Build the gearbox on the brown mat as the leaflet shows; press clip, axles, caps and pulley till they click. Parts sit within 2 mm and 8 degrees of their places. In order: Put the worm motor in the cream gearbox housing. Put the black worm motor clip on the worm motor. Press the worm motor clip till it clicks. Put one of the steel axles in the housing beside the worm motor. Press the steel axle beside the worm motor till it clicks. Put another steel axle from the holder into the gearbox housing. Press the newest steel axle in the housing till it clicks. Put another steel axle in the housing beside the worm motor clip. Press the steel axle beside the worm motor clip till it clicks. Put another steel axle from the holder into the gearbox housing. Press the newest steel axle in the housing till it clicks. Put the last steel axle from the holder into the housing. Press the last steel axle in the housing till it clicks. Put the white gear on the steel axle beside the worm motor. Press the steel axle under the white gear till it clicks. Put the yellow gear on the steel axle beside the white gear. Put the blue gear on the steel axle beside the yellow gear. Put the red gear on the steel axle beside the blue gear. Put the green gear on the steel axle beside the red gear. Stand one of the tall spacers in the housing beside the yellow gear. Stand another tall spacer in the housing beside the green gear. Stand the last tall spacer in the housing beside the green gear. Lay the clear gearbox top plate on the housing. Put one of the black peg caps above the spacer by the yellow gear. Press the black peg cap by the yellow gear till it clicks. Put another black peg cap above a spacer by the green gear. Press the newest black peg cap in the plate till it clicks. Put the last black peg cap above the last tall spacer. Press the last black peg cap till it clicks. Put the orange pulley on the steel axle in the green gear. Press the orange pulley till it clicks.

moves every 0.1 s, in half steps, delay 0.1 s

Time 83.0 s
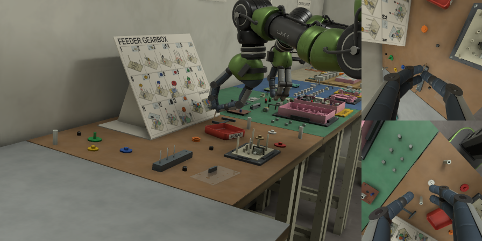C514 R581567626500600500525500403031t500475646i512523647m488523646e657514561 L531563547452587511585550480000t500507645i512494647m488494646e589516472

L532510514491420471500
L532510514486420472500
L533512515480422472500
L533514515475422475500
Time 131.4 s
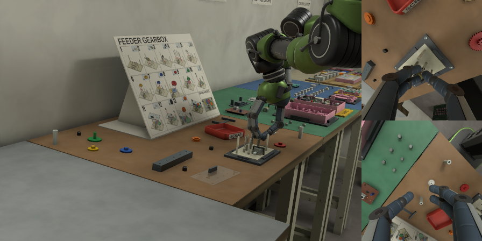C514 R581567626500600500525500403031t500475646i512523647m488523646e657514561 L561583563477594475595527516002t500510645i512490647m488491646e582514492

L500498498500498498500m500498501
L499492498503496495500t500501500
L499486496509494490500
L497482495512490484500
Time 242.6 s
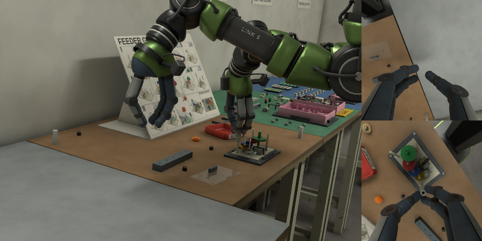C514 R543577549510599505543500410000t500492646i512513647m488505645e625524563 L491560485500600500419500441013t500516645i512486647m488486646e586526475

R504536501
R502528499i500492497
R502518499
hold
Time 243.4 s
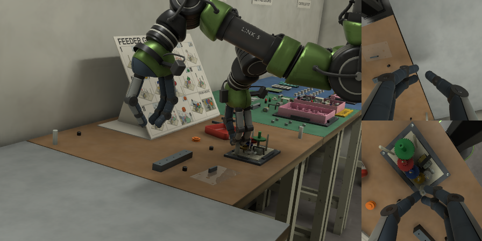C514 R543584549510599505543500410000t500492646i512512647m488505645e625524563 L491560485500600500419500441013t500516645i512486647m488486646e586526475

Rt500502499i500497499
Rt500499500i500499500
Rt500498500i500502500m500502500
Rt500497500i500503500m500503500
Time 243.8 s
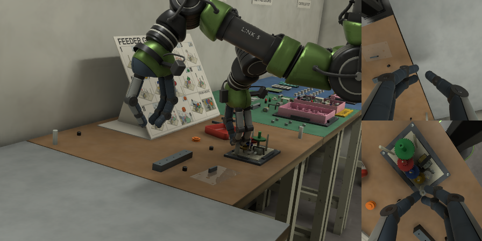C514 R543584549510599504543500410002t500490646i512513647m488505645e625524563 L491560485500600500419500441013t500516645i512486647m488486646e586526475

Rt500496500i500504500m500505500
Rt500494500i500505500m500506501
Ri500502500m500506502
Ri500499499m500505501
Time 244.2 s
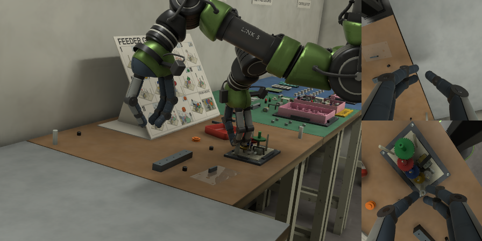C514 R543585549510599504543500410011t500485646i512517647m488510645e625524563 L491560485500600500419500441013t500516645i512486647m488486646e586526475

hold
hold
R502496500m500501500
R502490500i500499500
R502480500
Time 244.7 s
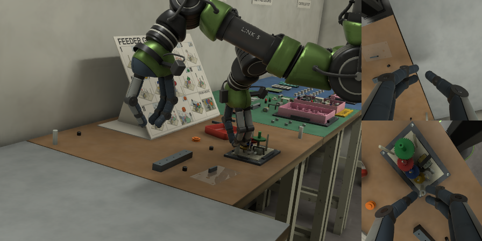C514 R543584549510599505543500410015t500483646i512516646m488514646e625524563 L491560485500600500419500441013t500516645i512486647m488486646e586526475

R502470500
R502462500
R502458500
R502466500
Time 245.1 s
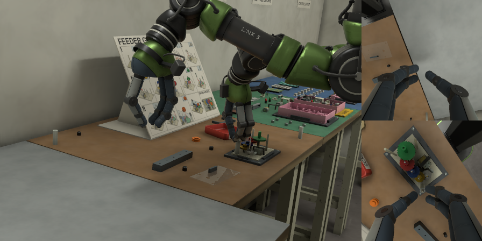C514 R543580549510599504543500410014t500483646i512515646m488514646e625524563 L491560485500600500419500441013t500516645i512486647m488486646e586526475

R502478500
hold
hold
hold
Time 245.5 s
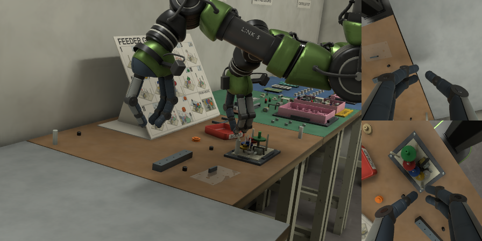C514 R543576549510599504543500410014t500483646i512515646m488514646e625524563 L491560485500600500419500441013t500516645i512486647m488486646e586526475

R514488512500504500500t500498499i500502500m500503500
R527476525500508500500
R550470549498520501500t500498500
R569474569498532501500
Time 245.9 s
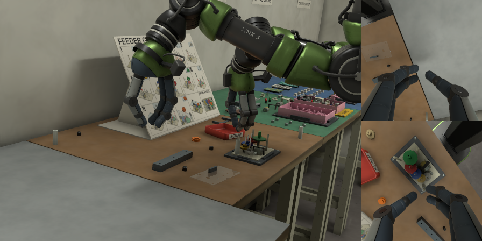C514 R545574551510599504541500409018t500482645i512517646m488516646e626525564 L491560485500600500419500441013t500516645i512486647m488486646e586526475

R586482583497542503500
R595490592499546504500
R598496596499548504500
R599498599499548504500
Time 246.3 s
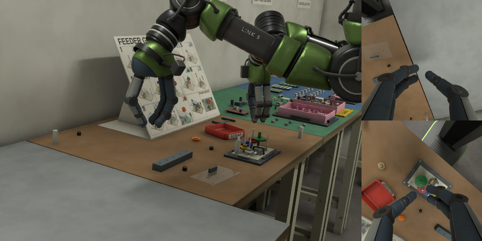C514 R559571565508600500519499402019t500481646i512517646m488517646e638526569 L491560485500600500419500441013t500516645i512486647m488486646e586526475

R599500599499548504500
R600504597501548504500
R598506596501548502500
R598508595501550502500
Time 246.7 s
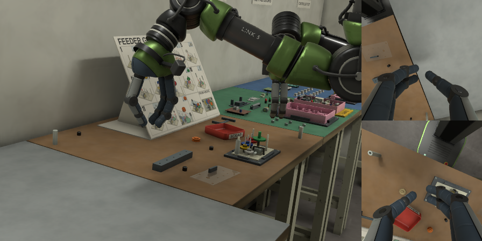C514 R575571582505600497491498400019t500481646i512517646m488517646e654526571 L491560485500600500419500441013t500516645i512486647m488486646e586526475

R598510595501548502500
R596514594503548505500
R588516586503544505500
R576516575503538503500
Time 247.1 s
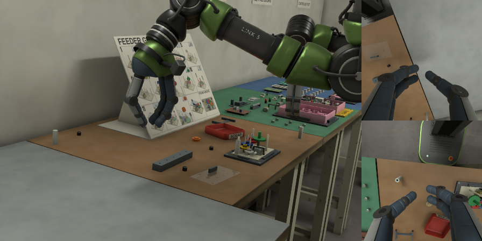C514 R591573598502600496463497407019t500481646i512517646m488517646e666523566 L491560485500600500419500441013t500516645i512486647m488486646e586526475

R558514556502530500500
R541512541502520500500
R523508522502512500500
R512506511
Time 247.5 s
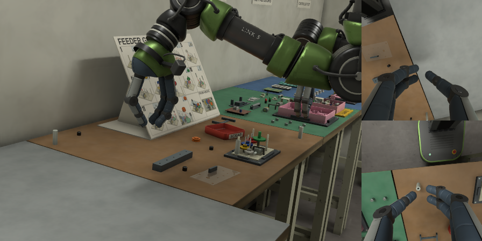C514 R600575607500600496448497415019t500481646i512517646m488517646e669522559 L491559485500600500419500441013t500516645i512486647m488486646e586526475

hold
R502500500
hold
hold
R497510503
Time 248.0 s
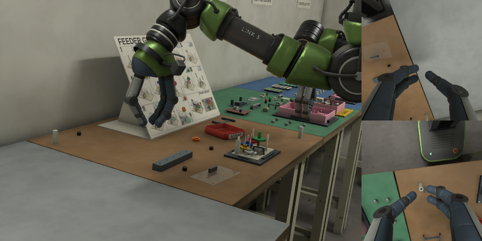C514 R601576608500600497447497415019t500481646i512517646m488517646e669522558 L491560485500600500419500441013t500516645i512486647m488486646e586526475

R492522506
R487532509
R489536510
R492538506
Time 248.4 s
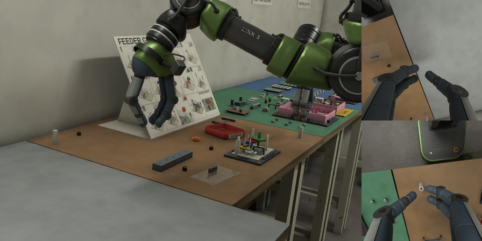C514 R600579609500600497447497415019t500481646i512517646m488517646e668522558 L491560485500600500419500441013t500516645i512486647m488486646e586526475

R498536501
R500530500
R502522499
hold
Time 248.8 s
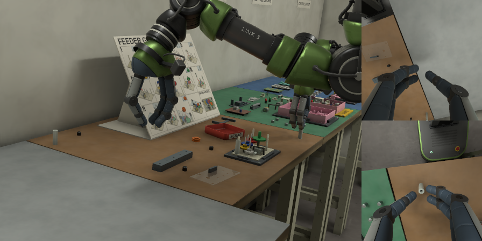C514 R599585610500600497447497415019t500481646i512517646m488517646e666522559 L491560485500600500419500441013t500516645i512486647m488486646e586526475

hold
R502502500
hold
hold
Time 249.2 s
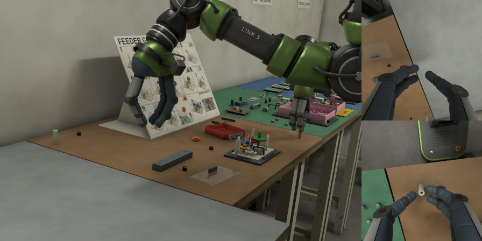C514 R599587610500600497447497415019t500481646i512517646m488517646e666522559 L491560485500600500419500441013t500516645i512486647m488486646e586526475

hold
Rt500506500i500496501m500496501
Ri500496501
Rt500506500i500495500m500496500
Rt500506500i500494500m500494500
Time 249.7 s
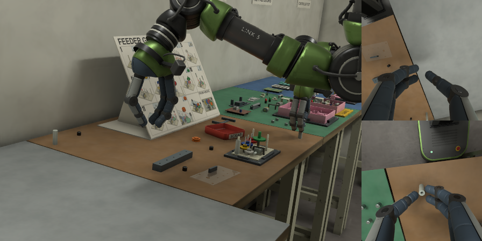C514 R599587610500600497447497415011t500486646i512514647m488514647e666523559 L491560485500600500419500441013t500516645i512486647m488486646e586526475

Rt500506500i500494500m500494500
Rt500501500i500499500
Ri500499499m500494500
Rt500504498i500495498m500498499
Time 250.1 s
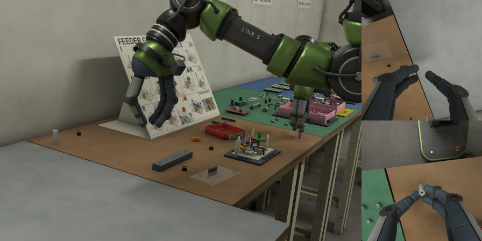C514 R599587610500600497447497415005t500489646i512512648m488509647e666522559 L491560485500600500419500441013t500516645i512486647m488486646e586526475

Rt500508497i500493497m500497498
Ri500493498
R500496498t500506498
R500492498
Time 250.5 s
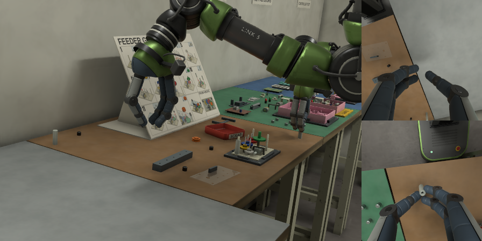C514 R599587610500600497447497415001t500491645i512512648m488505645e666523559 L491560485500600500419500441013t500516645i512486647m488486646e586526475

R500482498t500504498
R502472500t500504499
R502466500
R502466499
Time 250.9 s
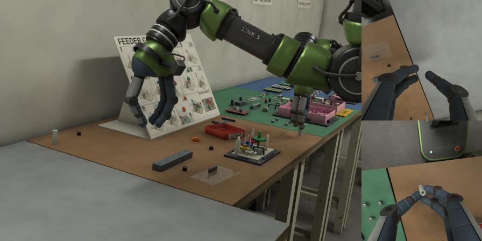C514 R599584610500600497447497415000t500491645i512513648m488505645e667522559 L491560485500600500419500441013t500516645i512486647m488486646e586526475

R502474499
R502484499
hold
hold
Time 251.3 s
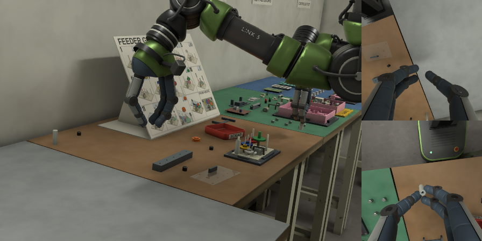C514 R599580610500600497447497415001t500491646i512512648m488505645e667522559 L491560485500600500419500441013t500516645i512486647m488486646e586526475

hold
R497488495500504500500
R493478488500508500500
R490474483500522500500
R489478479500536502500
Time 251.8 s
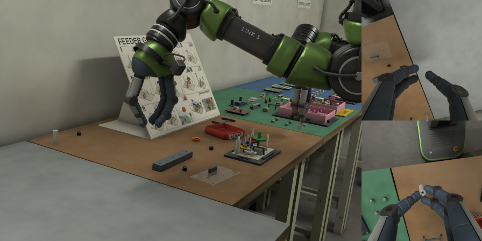C514 R598578609500600497445497416001t500491646i512512648m488505645e666523559 L491559485500600500419500441013t500516645i512486647m488486646e586526475

R487482470504548517500
R483484463510552533500
R482486456511556548500
R482486456507560553500
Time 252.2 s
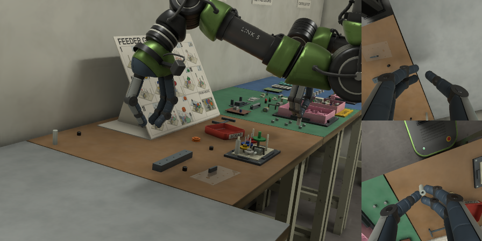C514 R595575605492600500427494431001t500491646i512513648m488505645e667522561 L491560485500600500419500441013t500516645i512486647m488486646e586526475

R483488459499564555500
R483492463491566553500
R483494467484568549500
R483494467476570546500
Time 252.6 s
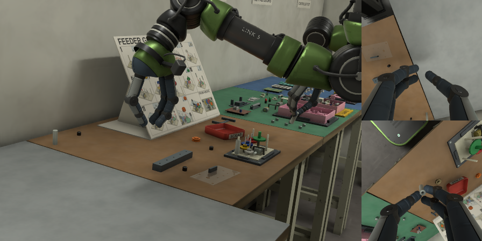C514 R592573598463592510413470460000t500491646i512513648m488505645e678518559 L491559485500600500419500441013t500516645i512486647m488486646e586526475

R485494469471572540500
R484494471467572535500
R486496472462572528500
R484496473460572521500
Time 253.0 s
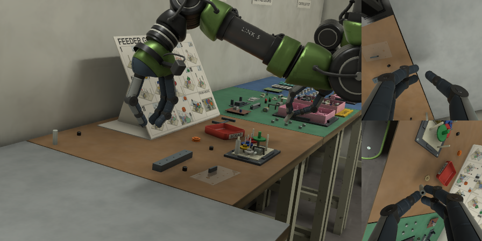C514 R588572593447583516416446503000t500491646i512513648m488505645e684515556 L491559485500600500419500441013t500516645i512486647m488486646e586526475

R484496473457572514500
R482494473455572507500
R482494473452572501500
R481494470452570494500
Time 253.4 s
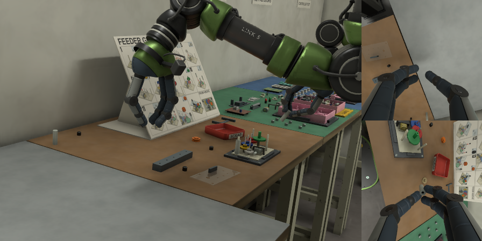C514 R585571588446582519433445549000t500491646i512512648m488505645e683515554 L491559485500600500419500441013t500516645i512486647m488486646e586526475

R479494470452570486500
R475494467454568478500
R474494465458566469500
R470494462462564462500
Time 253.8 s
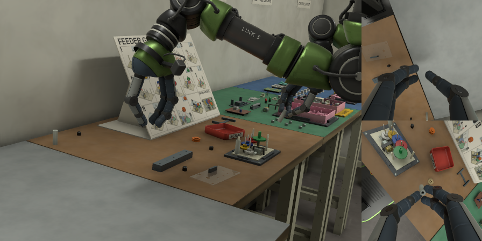C514 R582570583459590515458466584000t500491646i512512648m488505645e677519556 L491559485500600500419500441013t500516645i512486647m488486646e586526475

R467496457470564455500
R466496454476566455500
R468496453483570467500
R472498456492578482500
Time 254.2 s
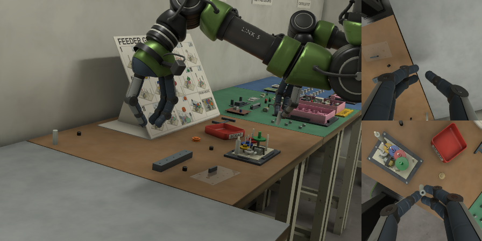C514 R577570576486599508489490599000t500491646i512512648m488505645e664523564 L491560485500600500419500441013t500516645i512486647m488486646e586526475

R476498457497584495500t500503499i500492497
R478500457500586500500
R478500457501586502500
R475502459501586502500
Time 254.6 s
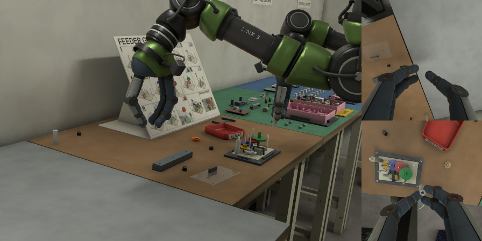C514 R572570569498600508534493594001t500491646i512512648m488505645e664524567 L491560485500600500419500441013t500516645i512486647m488486646e586526475

R477502461501582502500
R478504464501574502500
R483504469501562502500
R487504476500548502500
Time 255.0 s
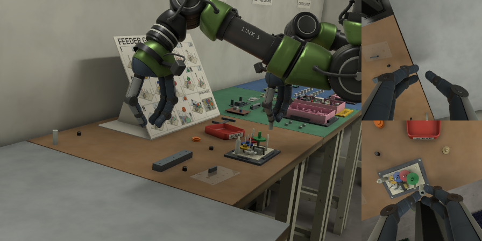C514 R568570562502600510573492568001t500491646i512512648m488505645e666523571 L491560485500600500419500441013t500516645i512486647m488486646e586526475

R492504484500534500500
R497504489500522500500
R500502494500512500500
hold
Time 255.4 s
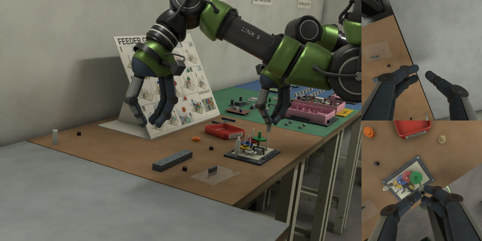C514 R566571559504599509587492549001t500491646i512512648m488505645e664524573 L491560485500600500419500441013t500516645i512486647m488486646e586526475

hold
hold
R502502499
hold
R502504499
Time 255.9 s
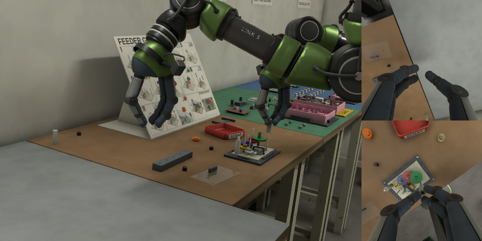C514 R566571558504600509588492547001t500491646i512512648m488505645e664524573 L491560485500600500419500441013t500516645i512486647m488486646e586526475

R502504500
R502506500
R502506500
R502508499
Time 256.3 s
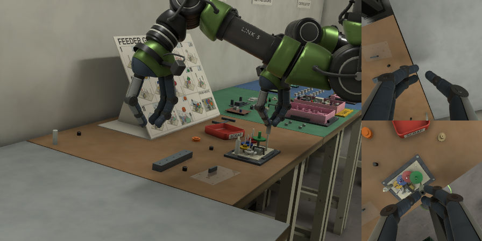C514 R566572558504600509588492547001t500491646i512512648m488505645e664524573 L491560485500600500419500441013t500516645i512486647m488486646e586526475

R502510499
hold
hold
hold
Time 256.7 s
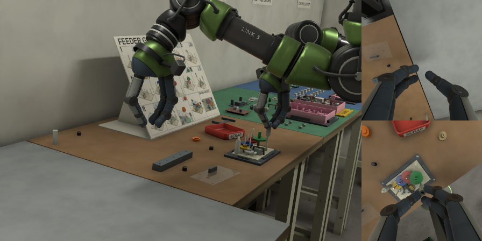C514 R566574558504600509588492547001t500491646i512512648m488505645e664524573 L491560485500600500419500441013t500516645i512486647m488486646e586526475

hold
R502510500
R502522500
R502530500
R502532500
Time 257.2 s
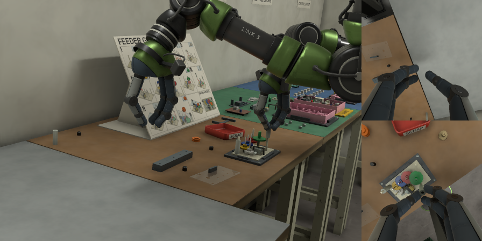C514 R566576558504600509588492547001t500491646i512512648m488505645e665524573 L491560485500600500419500441013t500516645i512486647m488486646e586526475

R502532499
R502530499
R502524499
R502516500
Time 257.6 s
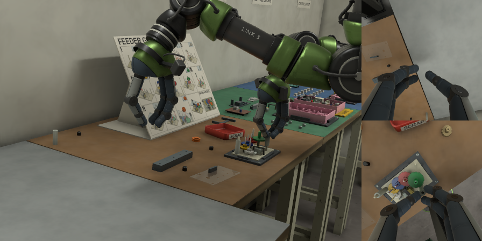C514 R566581558504599509588492547001t500491646i512512648m488505645e665524573 L491560485500600500419500441013t500516645i512486647m488486646e586526475

hold
hold
hold
Rt500503499i500493498
Rt500501499i500498499
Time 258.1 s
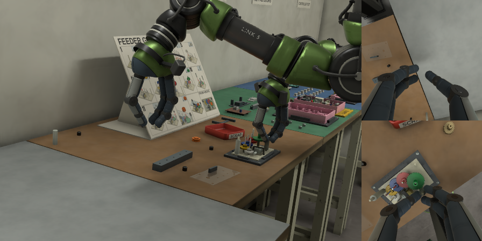C514 R566583558504600509588492547001t500491646i512512648m488505645e665524573 L491560485500600500419500441013t500516645i512486647m488486646e586526475

Rt500499500i500501500m500501500
Rt500498500i500502500m500503500
Rt500497500i500503500m500504500
Rt500496500i500504500m500505500
